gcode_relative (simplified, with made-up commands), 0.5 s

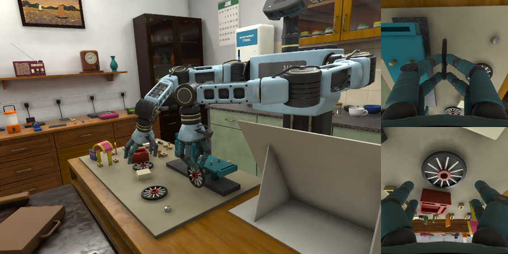R 541 -374 66, 0 -40 -91, 100 -2 0, 99, tips 18 -58 131, 19 58 131, -19 58 131, -19 -58 131. L 516 -45 112, -4 1 -100, 100 -5 -4, 1, tips 19 8 131, 19 -9 131, -19 -9 131, -19 9 131. Base. Camera 969 525 404, -60 -77 -23, -78 62 -6

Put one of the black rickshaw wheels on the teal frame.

T1 G91 G1 X0.0 Y0.0 Z0.0 A0.0 B0.0 C0.0 S99.4
T2 G91 G1 X-12.0 Y0.1 Z-0.5 A0.0 B0.0 C0.0 S0.0
T2 M100 (thumb) 0.0 1.0 0.6
T2 M100 (ring) 0.0 -0.9 -0.6
